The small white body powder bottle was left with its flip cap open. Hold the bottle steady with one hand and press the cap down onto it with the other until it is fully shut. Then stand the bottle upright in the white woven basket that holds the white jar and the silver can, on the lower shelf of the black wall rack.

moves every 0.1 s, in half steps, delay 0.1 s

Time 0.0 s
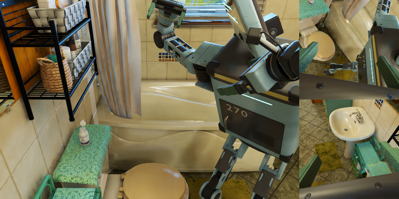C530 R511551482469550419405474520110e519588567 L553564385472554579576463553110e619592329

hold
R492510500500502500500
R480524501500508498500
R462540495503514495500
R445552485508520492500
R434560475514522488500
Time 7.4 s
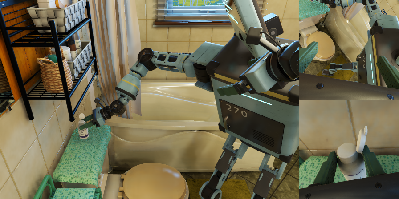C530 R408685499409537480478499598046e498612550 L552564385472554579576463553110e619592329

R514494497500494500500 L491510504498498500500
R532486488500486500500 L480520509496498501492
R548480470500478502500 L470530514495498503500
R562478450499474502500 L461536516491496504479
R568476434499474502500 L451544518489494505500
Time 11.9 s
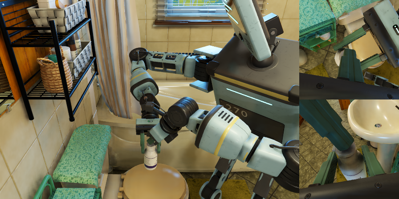C530 R499650409501538408400500499046e486606533 L497639413455581537564500577000e586608351

L507480496
L507466494
L506460492
L505464495e503472497
L505472495
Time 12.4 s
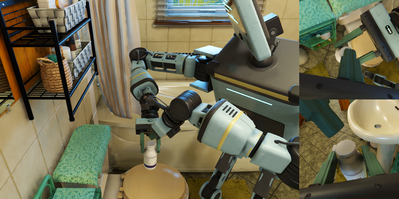C530 R499650409501538407400500499046e487606533 L499632412456582537564500577000e587605350

hold
L500496500
hold
hold
R493488512498506500500 L514496488500500502500
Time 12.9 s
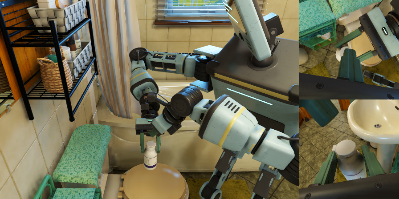C530 R499650409501538407400500499046e487606533 L500629412456582537564500577000e587602349

R481474523498514499500 L527492477501500504500
R467458535498520499500 L541486467503500503500
R455446542498526500500 L548484461505500505527
R444438549498530500500 L550484459505500505500
R436434549498532500500 L552484458505500505540
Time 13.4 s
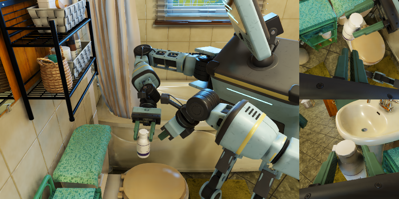C530 R492642416487536408401500514046e491605542 L507626405453579538564500577006e596603341

R432432550498534500500 L552482458505500505540
R434432551498534500500 L552484458503500505540
R435430555498534500500 L550484459503500505540
R438430557498534500500 L548484461505502505540
R443432560496536501500 L539488468505502503532
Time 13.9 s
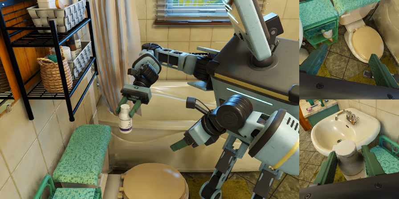C530 R473621431457535417412500547046e500605553 L523621392448575542564501577086e612605331

R448432564497536503500 L529492474502500501500
R453432567495536503500e521512518 L514494488
R458434570495536503500e518514514
R462436573495534505500e515514511 L500500500
R465436575494534508500
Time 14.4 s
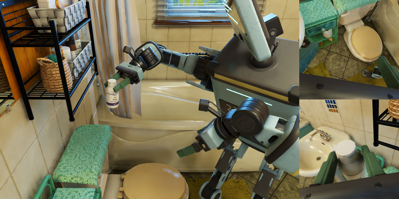C530 R459603450431531435432501573046e506607559 L528620388447573543564500577110e620607327

R469438574494536508500
R471436575496536507500
R474436577496536507500
R475438580496536509500
R477438580496534509500
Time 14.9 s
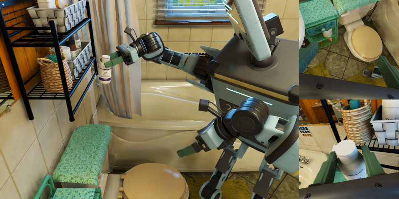C530 R451586470411523460459500591046e508608561 L528620388448573543564500577110e620606327

R476438578496534509500
R476438578499536511500
R476438576499534511500
R476442570498532509500
R480450561499528506500
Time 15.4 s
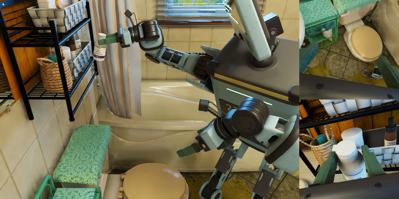C530 R445569492402514489489500599046e508607561 L528620388448573543564500577110e620606327

R482460546501522504500
R487472530501514504500
R493486514500508502500
hold
R500498500
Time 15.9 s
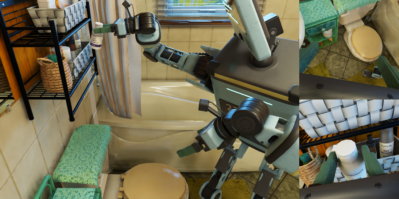C530 R441562501401511504504500600046e505604558 L528620388448573543564500577110e620606327

hold
R500500500499500502500
R500498500499500506500
R498498500500500510500
R499498502499500515500
R499498502500500516500
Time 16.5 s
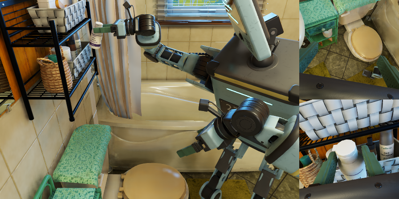C530 R441561501400506504504501600046e506604559 L528620388448573543564500577110e620606327

R497498503501500522500
R497496503501498531500
R495498503500498535500
R491502506501500537500
R487504505501500537500
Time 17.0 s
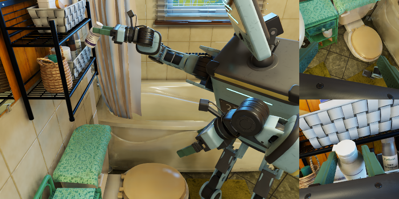C530 R440561502402480504503501600046e512610564 L528620388448573543564500577110e620606327

R485508506501500537500
R479512507501500537500
R471516507502500534500
R454524505503500528500
R439532505501500520500
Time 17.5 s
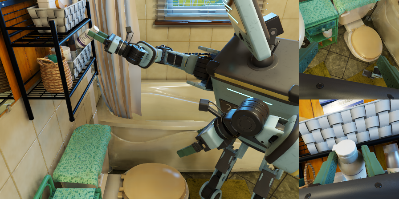C530 R434564503414449503502501600046e517613567 L528620388448573543564500577110e620606327

R433534502500498500500
R435534502501498479500
R449526502500500467500
R461518501499500463500
R471514501499500463500
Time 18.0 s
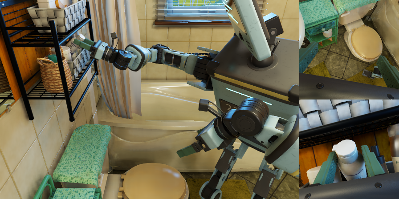C530 R417573504409459502502500600046e513610564 L528620388448573543564500577110e620606327

R479512499499500463500
R483510498499500463500
R485510499497500464500
R487512499497500464500
R488514501499500463500
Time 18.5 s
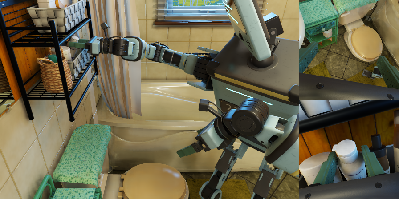C530 R412577504400493503502501600046e510607562 L528620388448573543564500577110e620606327

R488516501499498463500
R487518499500498465500
R489522499500500467500
R490526500499500469500
R494524499498500476500
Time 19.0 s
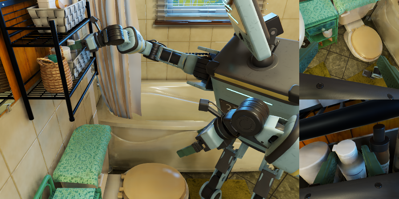C530 R408582504404526502502501600046e504604557 L528620388448573543564500577110e620606327

R498522499500500484500
R500514500
R500506500500500498500
R500500500
hold
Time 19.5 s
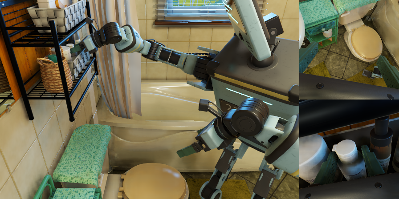C530 R408586504407536502502501600046e503603556 L528620388448573543564500577110e620606327

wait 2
R500502500
R500506500
R500508500
R500508500
R500508500
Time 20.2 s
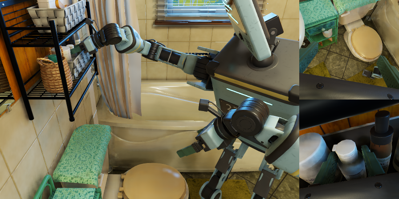C530 R408588504407536502502501600046e503603556 L528620388448573543564500577110e620606327

R500510500
R500510500
R500510500
R500500500
hold
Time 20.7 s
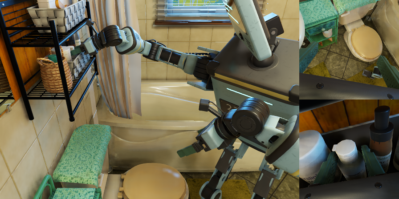C530 R408589504406535502502501600046e504603557 L528620388448573543564500577110e620606327

hold
hold
hold
hold
R500500500500500500510
R500500500500500500508
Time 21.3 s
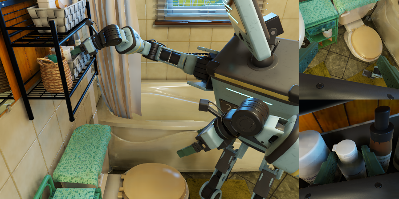C530 R408589504407536502502501600046e503603556 L528620388448573543564500577110e620606327

hold
hold
R508496500
R522490499
R537484499
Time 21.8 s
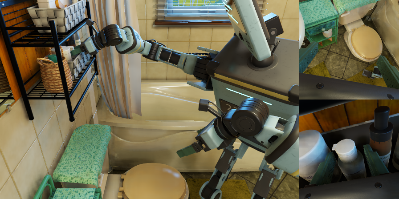C530 R408589504407536502502501600054e503603557 L528620388448573543564500577110e620606327

R547480499
R551478500500500500504
R556476501
R560476500500500500518
R564474499
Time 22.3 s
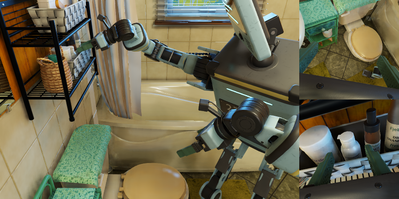C530 R423582504407536502502501600065e506604559 L528620388448573543564500577110e620606327

R555476499500500500513
R543482498
R527488500
R510496500
hold
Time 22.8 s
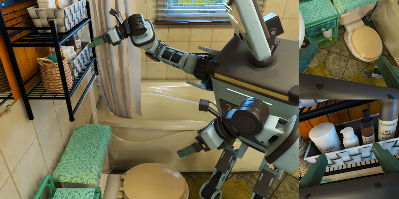C530 R434577504407536502502501600085e508604561 L528620388448573543564500577110e620606327

hold
hold
hold
hold
hold
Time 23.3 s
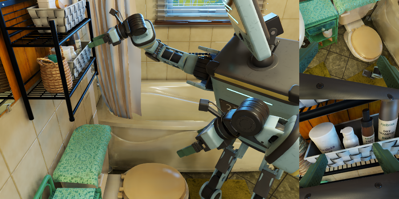C530 R434577504407536502502501600085e508604561 L528620388448573543564500577110e620606327

hold
hold
hold
hold
hold
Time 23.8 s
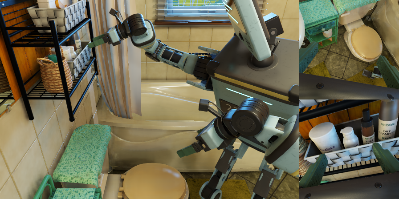C530 R434577504407536502502501600085e508604561 L528620388448573543564500577110e620606327

done
